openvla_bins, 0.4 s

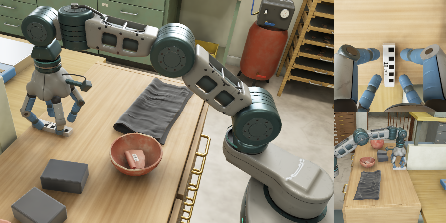R -299 23 824, -11 80 59, -86 21 -45, 60, tips 0 -40 158, 39 0 157, 0 39 158, -39 0 157. Camera 578, 11 -80 -59

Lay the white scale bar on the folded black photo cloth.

126 139 139 128 129 129 96 128 128 128 128 128 128 128 128 128 128 128 128
